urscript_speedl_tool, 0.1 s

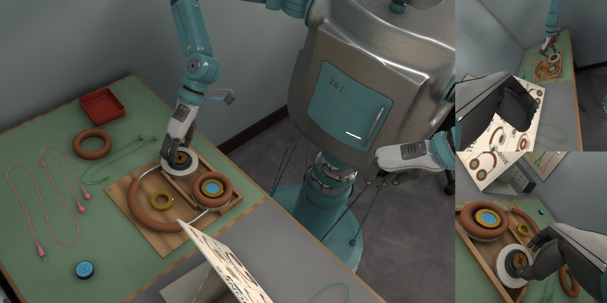R -30 898 771, 0 100 0, -54 0 -84, 47, tips 15 16 124, 21 78 125, 4 78 125. L 360 661 510, 0 100 0, 99 0 -14, 0, tips 21 -44 80, 18 -45 123, 6 -44 75. Base. Camera 969, 8 75 65, 99 -10 0

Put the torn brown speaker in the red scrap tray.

speedl(in_tool([0.000, 0.000, 0.070, 0.00, 0.00, 0.00]), a=5) # right
rq_move(125) # right
set_thumb([0.000, 0.000, 0.000]) # right
set_index([0.000, 0.000, 0.000]) # right
set_middle([0.000, 0.000, 0.000]) # right
speedl(in_tool([0.000, 0.000, 0.000, 0.00, 0.00, 0.00]), a=5) # left
rq_move(255) # left
set_thumb([0.000, 0.000, 0.000]) # left
set_index([0.000, 0.000, 0.000]) # left
set_middle([0.000, 0.000, 0.000]) # left
set_base([0.000, 0.000, 0.00])
